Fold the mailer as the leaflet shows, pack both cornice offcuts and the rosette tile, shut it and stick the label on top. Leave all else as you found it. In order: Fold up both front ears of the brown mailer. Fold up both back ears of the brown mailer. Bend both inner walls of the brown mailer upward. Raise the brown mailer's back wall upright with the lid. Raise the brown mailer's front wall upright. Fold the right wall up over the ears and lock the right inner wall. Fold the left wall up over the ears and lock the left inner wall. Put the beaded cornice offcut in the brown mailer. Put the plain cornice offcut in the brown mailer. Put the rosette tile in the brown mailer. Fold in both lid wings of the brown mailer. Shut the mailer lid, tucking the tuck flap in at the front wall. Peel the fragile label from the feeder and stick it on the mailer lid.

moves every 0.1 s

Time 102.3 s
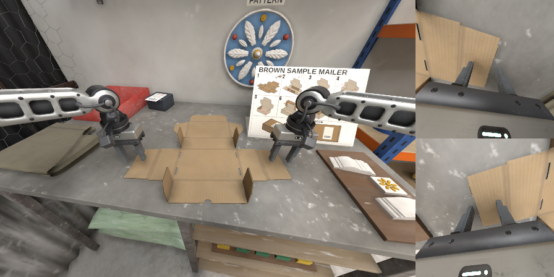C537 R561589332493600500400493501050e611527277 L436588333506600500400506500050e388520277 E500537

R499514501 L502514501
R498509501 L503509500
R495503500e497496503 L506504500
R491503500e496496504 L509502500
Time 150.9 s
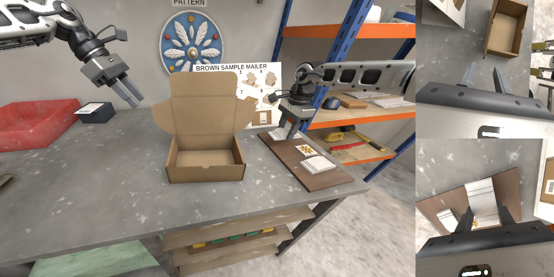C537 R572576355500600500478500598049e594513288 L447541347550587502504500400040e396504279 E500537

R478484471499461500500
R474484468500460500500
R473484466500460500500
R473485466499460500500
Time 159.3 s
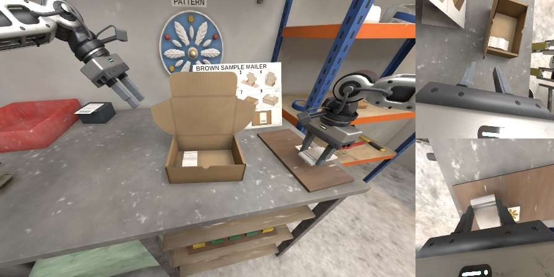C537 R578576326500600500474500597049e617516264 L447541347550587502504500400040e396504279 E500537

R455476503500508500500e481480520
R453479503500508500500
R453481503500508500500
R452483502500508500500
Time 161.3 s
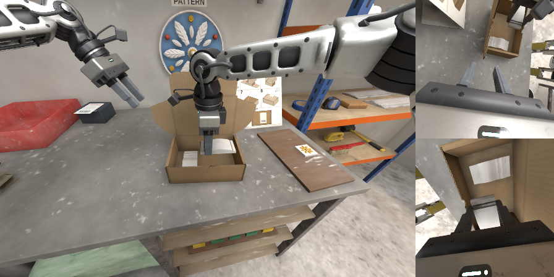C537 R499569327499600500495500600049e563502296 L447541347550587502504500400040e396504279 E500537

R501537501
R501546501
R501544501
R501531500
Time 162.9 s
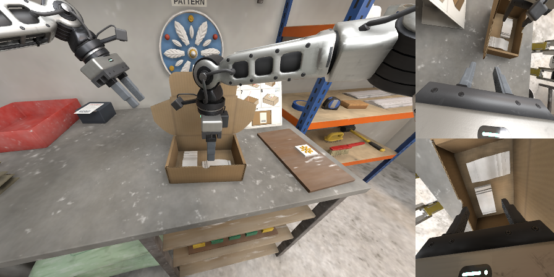C537 R501568327500600500495500600077e564503296 L447542347550587502504500400040e396504279 E500537

R541475500500499500500
R553489500
R555497501500499500500
R555500501
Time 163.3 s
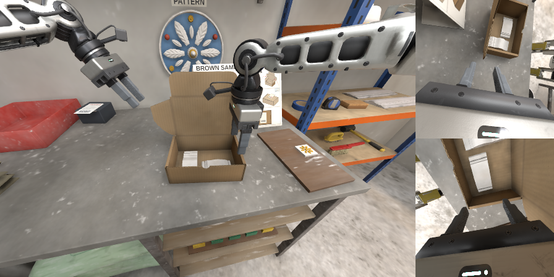C537 R524564327500600501494499600077e582500289 L447541347550587502504500400040e396504279 E500537

R555500501500499499500
R555500501e538505478
R556501503500498499500e534506478
R555502508500497498500e528508481
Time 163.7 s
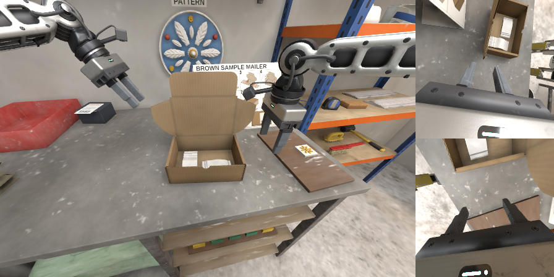C537 R547564328500600501492499600077e599503280 L447542347550587502504500400040e396504279 E500537

R555504512500496496500e521508485
R554505517501496493500
R553506521501495492500
R552507522501495492500
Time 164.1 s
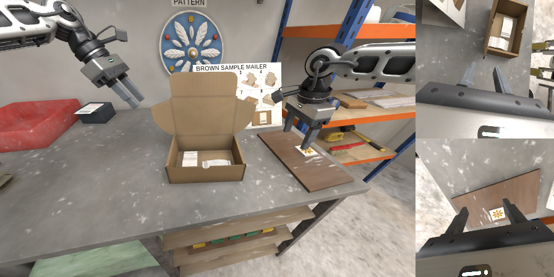C537 R570567336509600502485499599077e606507275 L447542347550587502504500400040e396504279 E500537

R551507522501495492500
R549506521501495492500
R544505518501495493500e501503500
R529504512501497496500
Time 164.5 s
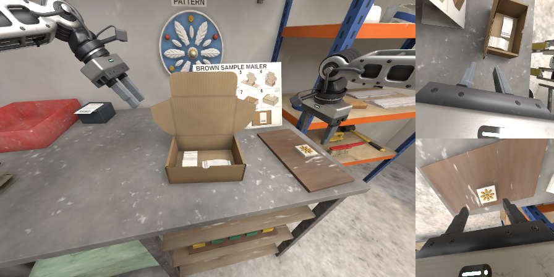C537 R590569344519598504478500598077e607509275 L447542347550587502504500400040e396504279 E500537

R514501507501498498500
R504500503
R501500501501500499500
hold
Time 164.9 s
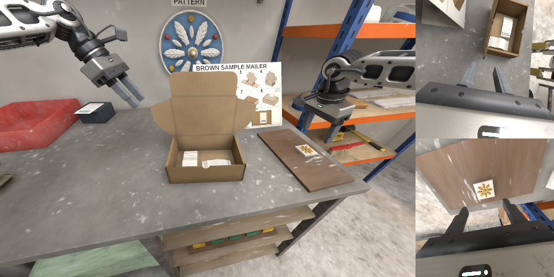C537 R592569345520598505477500597077e607510275 L447541347550587502504500400040e396504279 E500537

hold
R500520501499500500496
R499540502
R500545501
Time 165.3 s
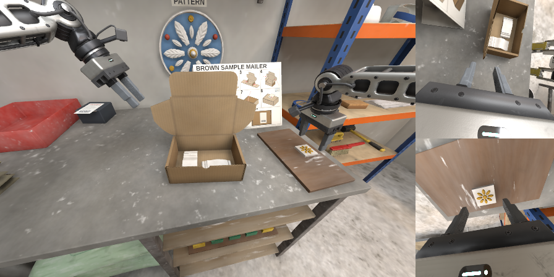C537 R592580345520598504477501597077e607513277 L447541347550587502504500400040e396504279 E500537

R500536500
R500523500
R500512500500500501477
R500504500
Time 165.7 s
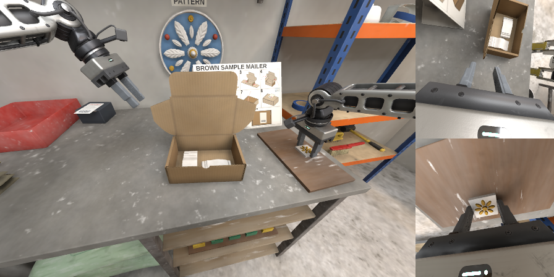C537 R592588345520598505477500597054e607517278 L447541347550587502504500400040e396504279 E500537

hold
R500502500500500500500
R499499500500500500494
R495482498
R488464495500497500500e500483494
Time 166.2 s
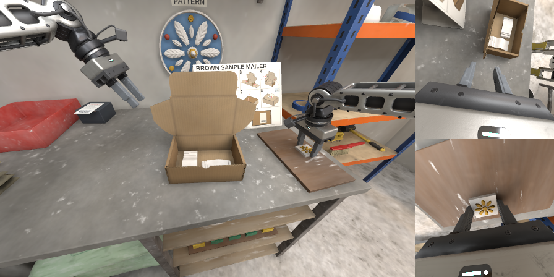C537 R591586345520598504477500597054e607516277 L447541347550587502504500400040e396504279 E500537

R477463490500483500500e502481491
R467474486500469500500e504485489
R460482483500463500500
R455484481500462500500
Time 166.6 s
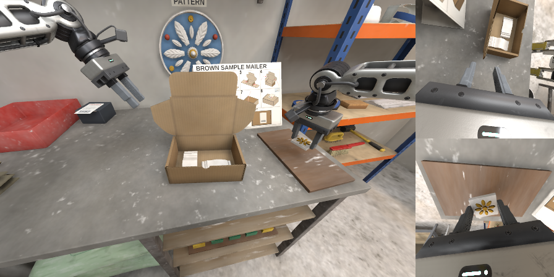C537 R578573340517598512443500582054e609510273 L447542347550587502504500400040e396504279 E500537

R452484480500461500500
R452484480499461500500
R452486482499462500500
R452488487500464501500e489492508
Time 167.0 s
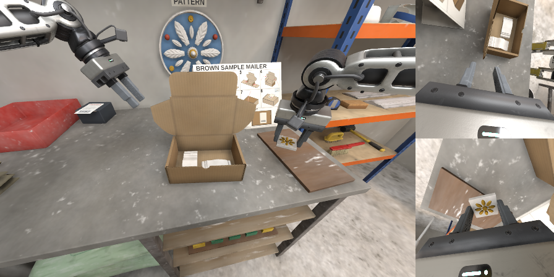C537 R558567331508598520407501537054e608507273 L447541347550587502504500400040e396504279 E500537

R450492496500474501500e480490516
R448496504500485500500e469490525
R447501511499491500500e462493529
R448503515500493500500e459496528
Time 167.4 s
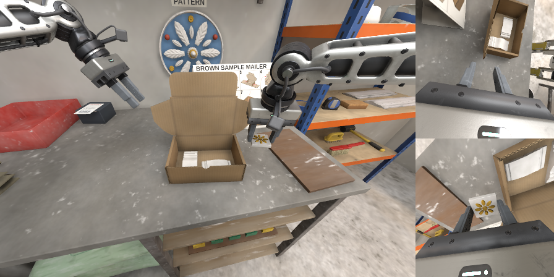C537 R536565332503598520400501510054e596503283 L447542347550587502504500400040e396504279 E500537

R449504516500493501500e458499525
R449504517500493501500
R449503517501493500500
R452503515501493500500
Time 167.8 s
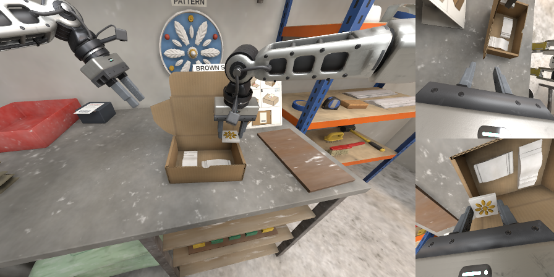C537 R514566339500598520400500499054e576504293 L447541347550587502504500400040e396504279 E500537

R470502509
hold
hold
hold
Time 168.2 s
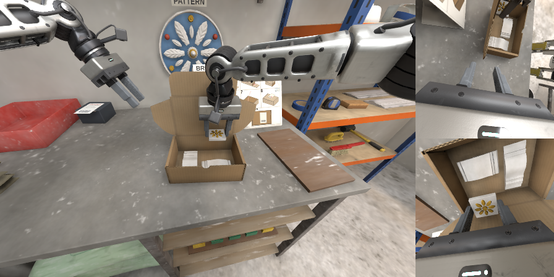C537 R506567341499598521400500496054e570505296 L447541347550587502504500400040e396504279 E500537

R500519501
R501539502
R501549502
R501544502e496518507
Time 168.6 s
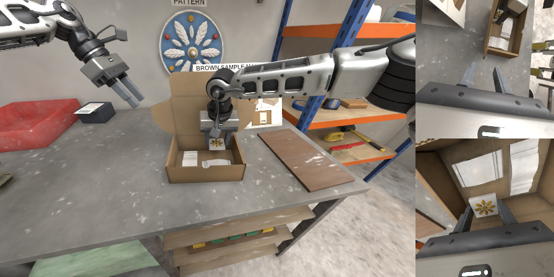C537 R507580342499598521400500496054e569511298 L447541347550587502504500400040e396504279 E500537

R500531501
R500516501
R500509500
R500508500500500500510
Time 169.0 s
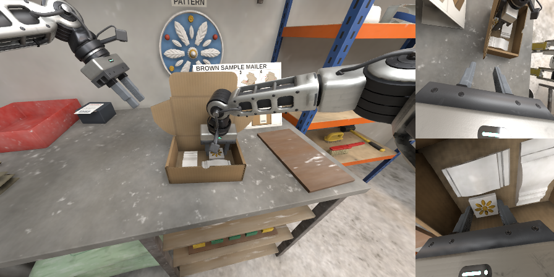C537 R507590343499598521400500496054e568515299 L447542347550587502504500400040e396504279 E500537

R500505500500499500509
hold
hold
R500496499
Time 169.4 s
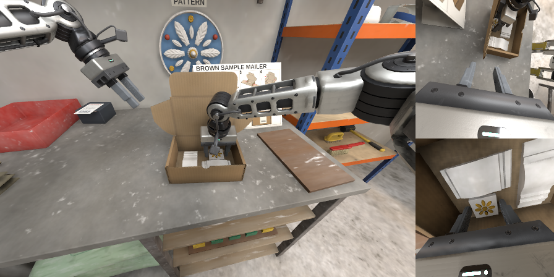C537 R507591343499598521400500495063e568516299 L447542347550587502504500400040e396504279 E500537

R500477500
R500456499
R501448492
R504451485499502501477
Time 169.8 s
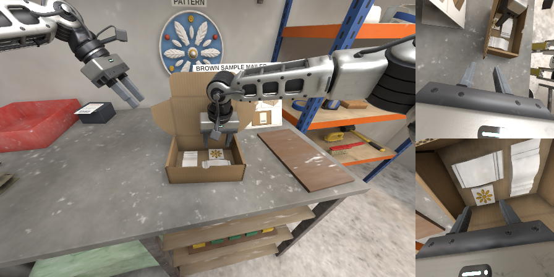C537 R507576341499598521400500495063e570509297 L447542347550587502504500400040e396504279 E500537

R514456484498508502500
R525461486496514503500e523480484
R535467490494521505500e529485482
R542473493492526506500e532491482
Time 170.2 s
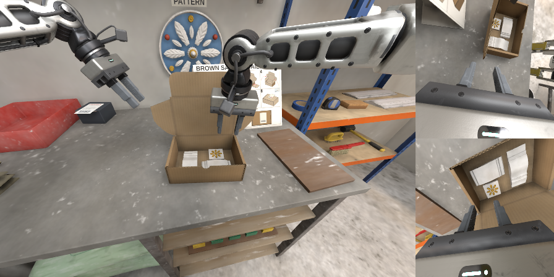C537 R516559335498599517401495515040e580501290 L447542347550587502504500400040e396504279 E500537

R545476494492528507500e533496481
R545477495492528507500e532498480
R545477495492527507500e529499480
R543477497492528507500
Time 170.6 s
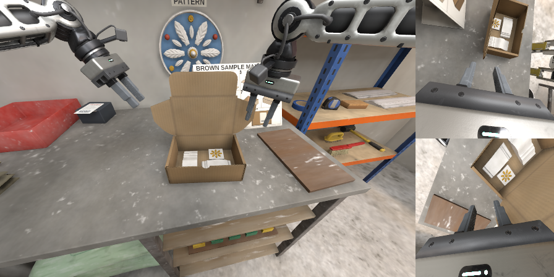C537 R536548333492599507416489554040e594499282 L447541347550587502504500400040e396504279 E500537

R535477504491531507500
R524478513490533507500
R508482523490534508500
R494485531491535508500
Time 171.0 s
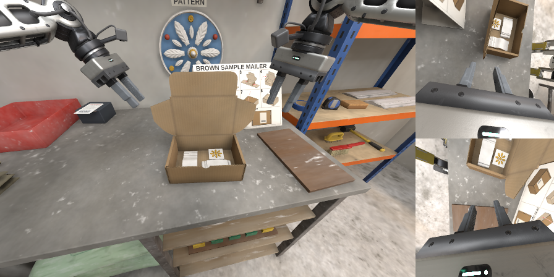C537 R546539338481598499452491588040e596499280 L447541347550587502504500400040e396504279 E500537

R484487537491535508500
R481489538491532507500e462498522
R487494525495520505500
R495497509499508502500
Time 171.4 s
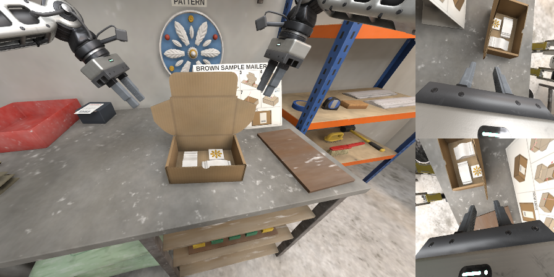C537 R540535351471596498494501600040e583499288 L447542347550587502504500400040e396504279 E500537

hold
hold
R495509501 L507508501500499500500
R490518501500499499494 L514516501500499500494
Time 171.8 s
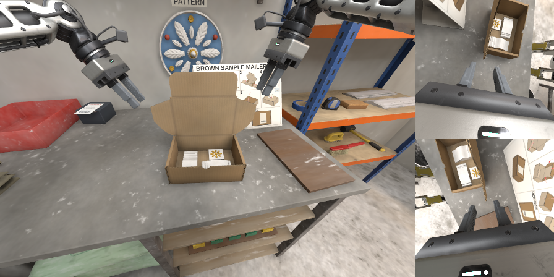C537 R539536352470596499496500600040e583499288 L448543348550587503505500400040e396504279 E500537

R490524500 L516521501
R491524500 L514521501
R493524499 L513521500e503503504
R493522499 L512520500
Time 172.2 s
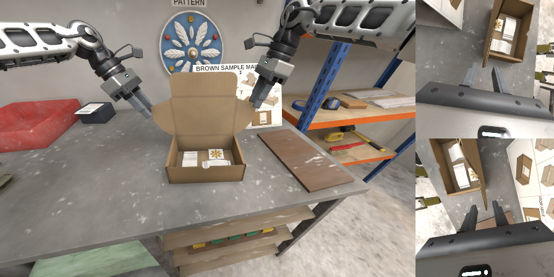C537 R535546352471596498495500600034e584503290 L454552348550587502505500400034e397506281 E500537

R496514500 L507512500
L502505500
hold
R500499499500500500466 L500500500500500500466
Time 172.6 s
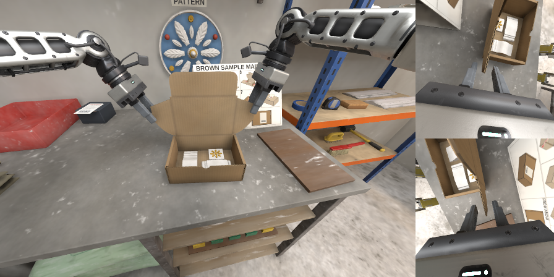C537 R534549352471596498495500600034e584504290 L456555348550587503505500400034e398507282 E500537

hold
R500500500
hold
hold
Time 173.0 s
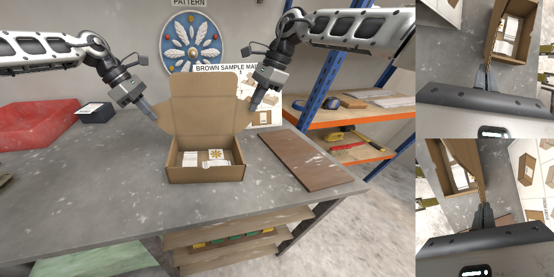C537 R534549352471596498495500600002e584504290 L456555348550587503505500400002e398507282 E500537

hold
R501500495502514500500 L503500496501487500500
R502500491503528501500e522486481 L506500492502473500500
R502501489504535501500 L510500490503466499500
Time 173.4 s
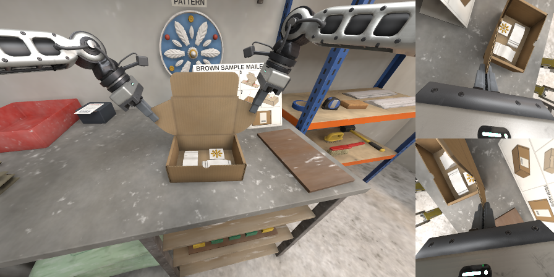C537 R534549349472596508521498598002e589501286 L458555346548586517530502405002e394505277 E500537

R500501491503537501500 L512501492503464499500
R498502493503538502500 L515501495503464499500e503478487
R498502496503538502500 L518501497503464498500
R496502498503538502500 L520502500503465498500
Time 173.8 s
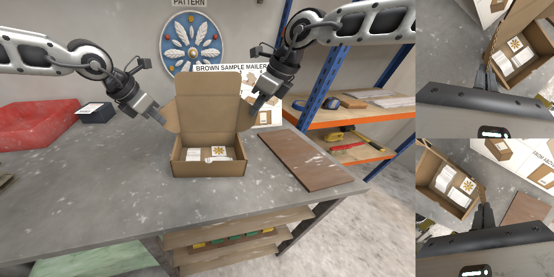C537 R534550346479594527569495572002e594495279 L464556344533584543575505434002e395495271 E500537

R495502499503537503500 L521501502503466498500
R494502501503536503500e488486497 L522501504503466497500
R493502504503536504500e483488502 L523502506503466497500e550476513
R492502506504537504500e482492506 L524502508503466497500e543494521
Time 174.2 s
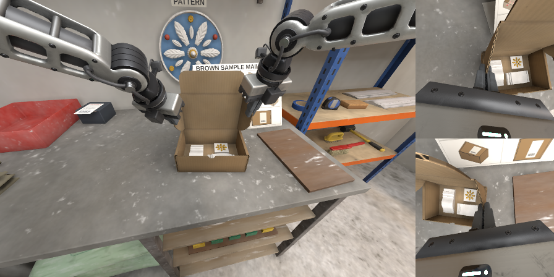C537 R531551347492592538596497526002e589488277 L473557345511580558598503478002e413481273 E500537

R492502508504537504500e478493508 L524502510503466496500e538508528
R494505506508530504500e484495504 L520504509507472496500e529514526
R501510500516516503500e502499498 L513509504514486497500e514516520
R505514494521504501500e518507495 L507513500520497499500e504516515
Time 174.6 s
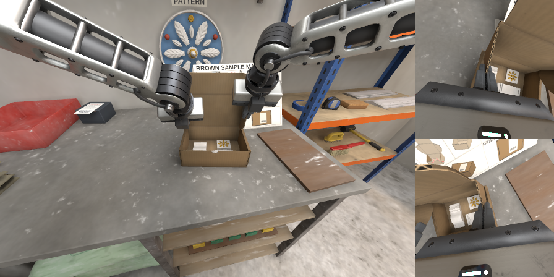C537 R530553347503584554600501493002e584486279 L481559348495570571600498509002e425485283 E500537

R507516493522499499500e523516499 L503514498521502501500e500520516
R506517493522496498500e520519502 L500515498521505503500e499524517
R505518492521494497500e519524506 L497515496521506504500
R504514492517495497514e515524507 L497512495516506504500
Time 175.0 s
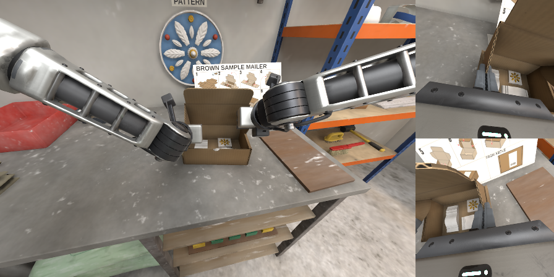C537 R532560344500563578600499500002e593494279 L480566346500544590600500500002e425495290 E500537

R502507496e509514504 L499506497508503502500
R500502499502499500500
L500500500
R501495492
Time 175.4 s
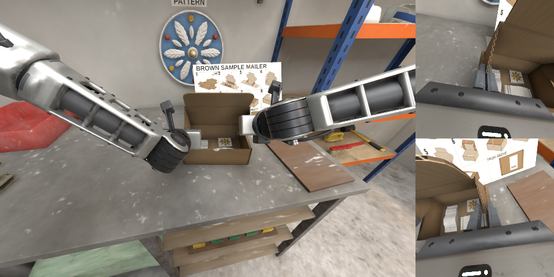C537 R532561343499560580600499502016e595498280 L480567346501541591600501499002e426496291 E500537

R501482476
R501471467495497496540
R503467471486489489540
R503466479478483485539
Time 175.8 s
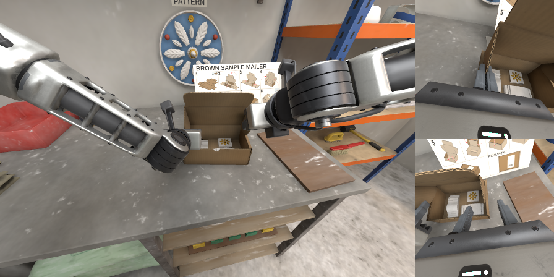C537 R533549331498570572599490513070e599492271 L480567346501541591600501499002e426496291 E500537

R501465482475480484500
R497466485476478484500
R493470491477476484500
R488475500480474486500
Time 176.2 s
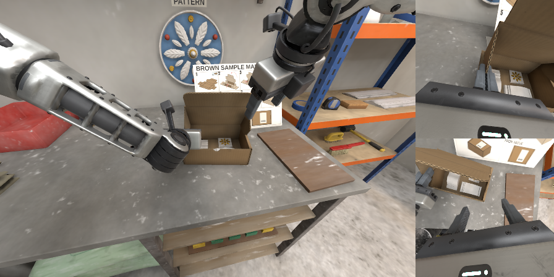C537 R531535326498590543585478549073e597486267 L480567346501541591600501499002e426496291 E500537

R483479508483471488500
R479482515485468490500
R476484519486467491500e461500527
R476486522487468492500
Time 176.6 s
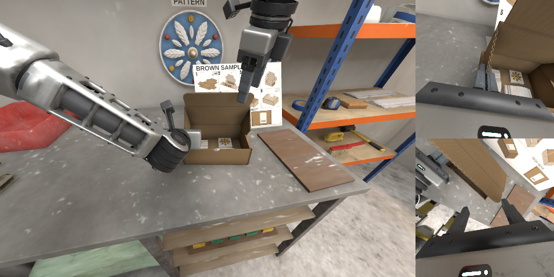C537 R522528333498598520550484585073e583485278 L480567346501542591600501499002e426496291 E500537

R477489525487468492500
R479496527488471494500
R482504529491475497500 L500500501501500500500
R485508530494478498500
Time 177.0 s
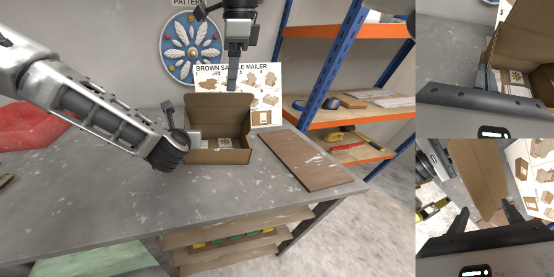C537 R514527344500600503511497599073e562490289 L480567346501541591600501499002e426496291 E500537

R489508525496484499500
R494505514498492500500 L500500500
hold
hold
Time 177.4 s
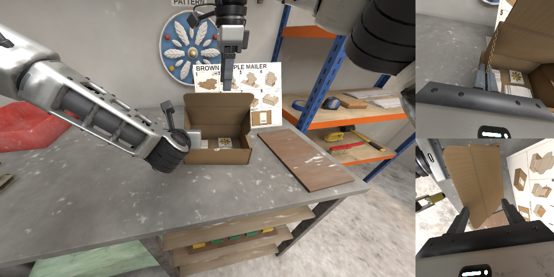C537 R511529349500600500499500600073e550496293 L480567346501541591600501499002e426496291 E500537

hold
R500511497501501500500
R500523494
R500529491
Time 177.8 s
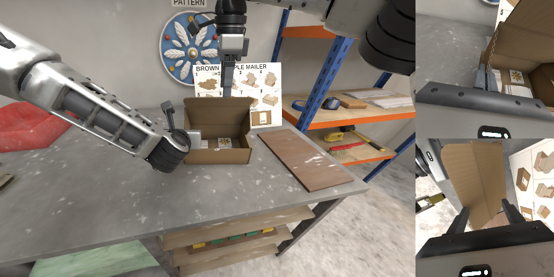C537 R511534347500600500500500600074e555496293 L480567346500541591600502499002e426496292 E500537

R500532492501501500500
R499535496
R499534501
R499531506
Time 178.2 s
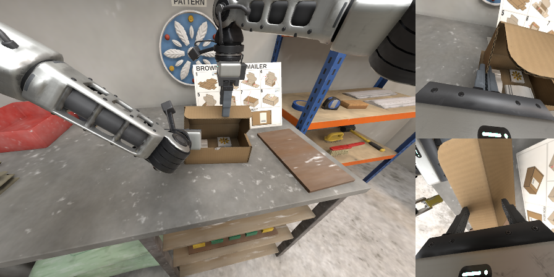C537 R511547344500600500500500600073e562499294 L480567346499541591600502500002e427496291 E500537

R500528510501501500500
R500523510497501500500
R500516508493500500500
R500513506490500500500
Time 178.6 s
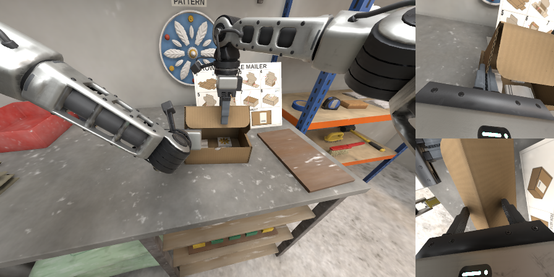C537 R511554348500600492501508600073e559505297 L480567346499541591600502500002e427496291 E500537

R500512506490500500500 L501499499500501499512
hold
R500507502498500500500
hold
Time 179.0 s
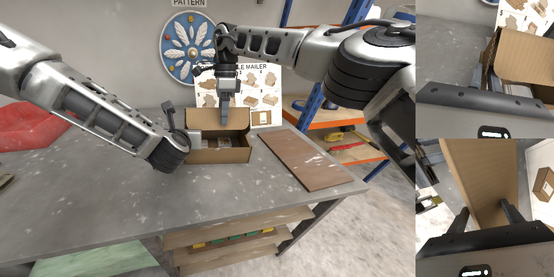C537 R511556349500599485500515599073e553509299 L480567346500541591600502499014e427496291 E500537

L500499499
L500494488
R500504500 L499489476
R500508497505501500500 L499486470
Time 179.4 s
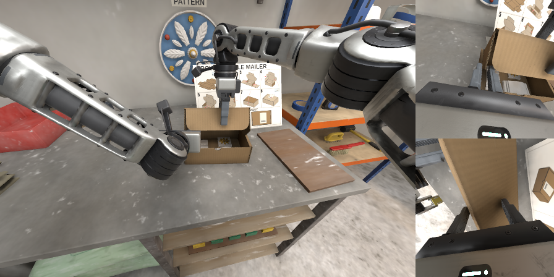C537 R511557349500599486500514599073e553509299 L480563339501541591600501499014e426494290 E500537

R500514495510501500500e526489495 L498487472499501500514e497486490
R500515494512500500500e527488494 L494490483495504503500
R500515494512500500500 L488492494490507506500
R500514495512501500500 L485494500487508507500e464492476
